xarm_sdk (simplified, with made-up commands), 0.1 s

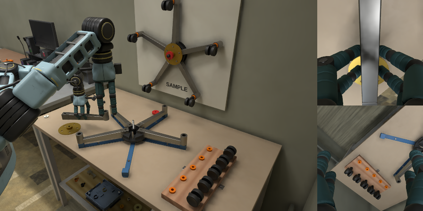R 475 35 398, 0 0 -100, 0 100 0, 112, tips 19 -66 131, 19 66 131, -19 66 131, -19 -66 131. L 306 515 92, -1 0 -100, -26 -97 0, 18, tips 18 17 130, 19 -18 131, -19 -18 131, -19 18 130. Base. Camera 510 -621 715, 17 87 -46, 98 -20 -1
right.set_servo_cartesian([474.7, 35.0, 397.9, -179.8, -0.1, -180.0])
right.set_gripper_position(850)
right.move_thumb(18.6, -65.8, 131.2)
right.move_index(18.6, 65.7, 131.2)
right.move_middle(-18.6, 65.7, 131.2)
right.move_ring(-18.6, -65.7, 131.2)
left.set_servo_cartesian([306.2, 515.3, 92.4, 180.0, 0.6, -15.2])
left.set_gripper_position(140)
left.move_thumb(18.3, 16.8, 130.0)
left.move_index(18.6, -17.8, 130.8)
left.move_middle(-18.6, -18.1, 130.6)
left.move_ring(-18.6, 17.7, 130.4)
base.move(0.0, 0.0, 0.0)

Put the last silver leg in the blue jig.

right.set_servo_cartesian([474.2, 34.5, 398.1, -179.9, -0.1, -180.0])
left.set_servo_cartesian([336.8, 469.9, 103.4, 179.9, 0.6, -26.7])
left.set_gripper_position(28)
left.move_thumb(18.3, -11.6, 114.0)
left.move_index(18.6, 25.2, 100.3)
left.move_middle(-18.6, 24.7, 101.1)
left.move_ring(-18.6, -23.9, 101.2)
